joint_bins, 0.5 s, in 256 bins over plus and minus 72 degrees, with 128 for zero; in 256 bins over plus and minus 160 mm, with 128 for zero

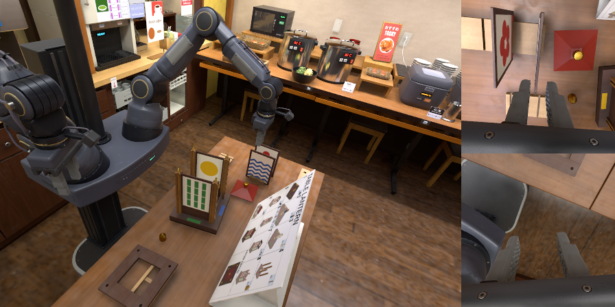R joints -1 -20 -3 129 -22 72 -21, 241 -282 312, 0 0 -100, 45 -89 -1, 42. L joints 7 34 0 84 -25 61 6, 523 301 217, 0 2 -100, 0 -100 -2, 18. Torso joints 585. Base. Camera 733 -510 772, -30 74 -61, 89 45 11

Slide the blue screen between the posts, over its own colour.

128 128 128 128 128 128 128 98 130 136 126 131 126 117 129 15 128 128 128 128
